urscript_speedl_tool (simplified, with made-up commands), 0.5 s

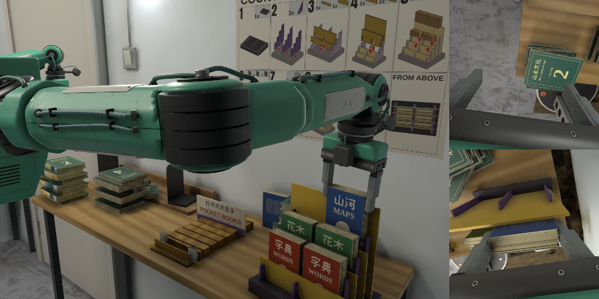R 242 265 684, -2 100 7, 67 6 -74, 82. L -637 186 1415, 1 100 1, 73 0 -69, 110. Base. Camera 1283, 0 24 97, 100 1 0

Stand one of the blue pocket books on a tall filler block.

right: speedl(in_tool([-0.001, 0.001, 0.021, 0.00, 0.00, 0.00]), a=5)
right: rq_move(85)
left: speedl(in_tool([0.000, 0.000, 0.000, 0.00, 0.00, 0.00]), a=5)
left: rq_move(0)
set_base([0.000, 0.000, 0.000])
